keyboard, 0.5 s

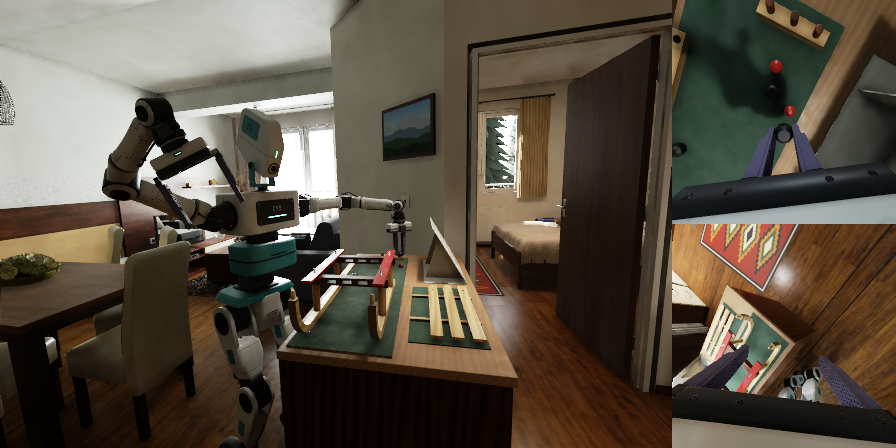R -303 58 758, 40 91 10, -89 42 -19, 128. L 329 403 1636, 1 100 0, 95 -1 31, 30. Base. Camera 504, -1 14 99, 100 5 0

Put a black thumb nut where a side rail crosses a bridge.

L> a39 r51 s98 q18 x30
